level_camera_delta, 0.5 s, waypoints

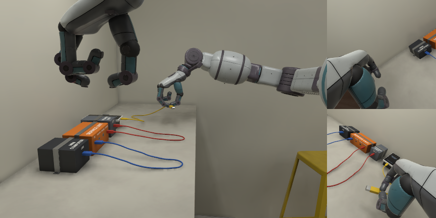R 25 255 1174, 0 98 -18, -98 -4 -18, 0, tips 24 46 133, 28 66 136, 9 54 84. L -105 63 433, 0 100 0, 99 0 -17, 16, tips 24 -32 133, 25 -84 135, 9 -54 93. Base. Camera 337, 0 22 98, 100 0 0

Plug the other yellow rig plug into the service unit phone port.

R475496405500567502500t500503499i501497499m500500501 L500500500500500500501t500501500i500500500m500500500 B500500500
